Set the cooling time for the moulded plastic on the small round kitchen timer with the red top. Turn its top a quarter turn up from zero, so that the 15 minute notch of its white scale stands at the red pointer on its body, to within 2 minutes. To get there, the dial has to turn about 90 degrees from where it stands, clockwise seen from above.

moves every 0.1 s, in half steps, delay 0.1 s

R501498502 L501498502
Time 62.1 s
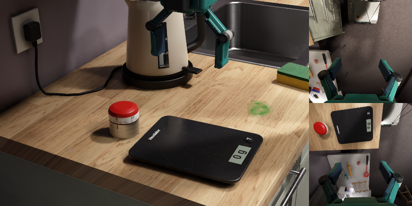C528 R509578432500600500586500448096e567531473 L599595376500600500586500448096e667529396

R495510511500506500500
R487530523500514500500
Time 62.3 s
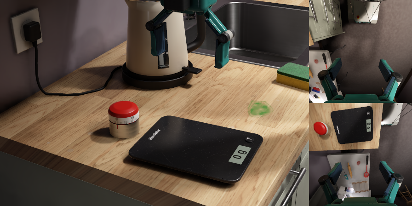C528 R509578432500600500586500448096e567531473 L599595376500600500586500448096e667529396

R474552541500524500500
R464566558500532500500
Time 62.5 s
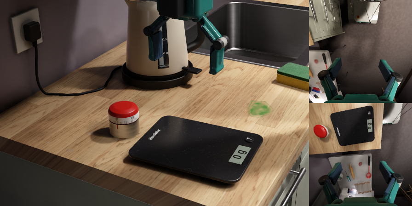C528 R507583435500600500582500442096e567531475 L599595376500600500586500448096e667529396

R457572569500536500500
R453570574500536500500
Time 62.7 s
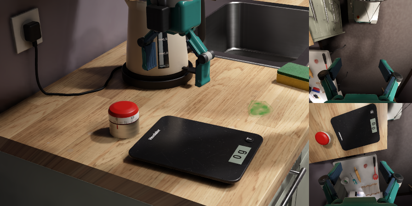C528 R503590442500600500574500433096e566531477 L599595376500600500586500448096e667529396

R453566577501536502500
R451560581501538502500
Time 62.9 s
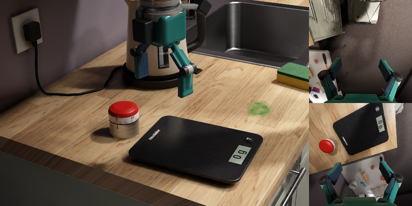C528 R498598450501600500564499423096e564533479 L599595376500600500586500448096e667529396

R447554583501538502500
R444548585500538500500
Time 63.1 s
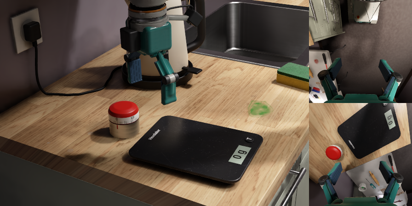C528 R493605459501600500553500415096e561535481 L599595376500600500586500448096e667529396

R449540582500534500500
R453532574501530502500
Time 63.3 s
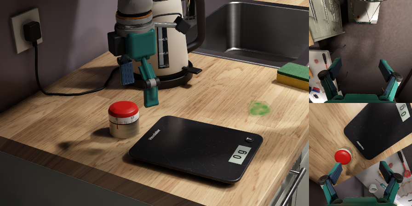C528 R487610468501600500540499409096e557539482 L599595376500600500586500448096e667529396

R463524560501524502500
R472516545501518502500
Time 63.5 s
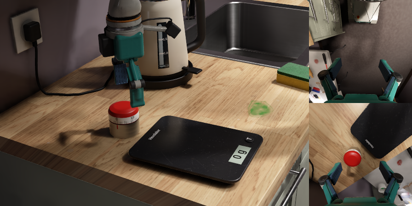C528 R482613475501600500531500405096e553543484 L599595376500600500586500448096e667529396

R484508527501512502500
hold
